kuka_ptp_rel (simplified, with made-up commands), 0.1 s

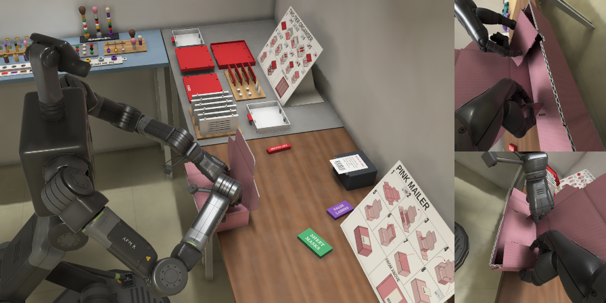R joints 46 33 -48 100 67 -75 -24, 455 -90 864, -1 -5 -100, 33 94 -5, 31, tips 17 16 124, 14 81 125, 7 43 71, -9 40 62, -21 39 57. L joints 36 31 -55 111 21 -62 -12, 484 81 831, 48 25 -84, -44 90 1, 0, tips 16 -37 107, 19 -50 108, 6 -45 62, -10 -43 56, -22 -42 51. Torso joints 303. Base. Camera 180 -1197 2088, 19 74 -65, 97 -24 1

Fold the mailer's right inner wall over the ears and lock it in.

R: PTP_REL {A1 0.92, A2 -0.55, A3 -0.71, A4 -1.32, A5 0.82, A6 -1.17, A7 -2.41}
R: GRIP(14.7)
R: SET_thumb({thumb_x 0.1, thumb_y 2.7, thumb_z -1.4})
R: SET_index({index_x 0.4, index_y -2.5, index_z -1.6})
R: SET_ring({ring_x 0.0, ring_y -0.1, ring_z -1.4})
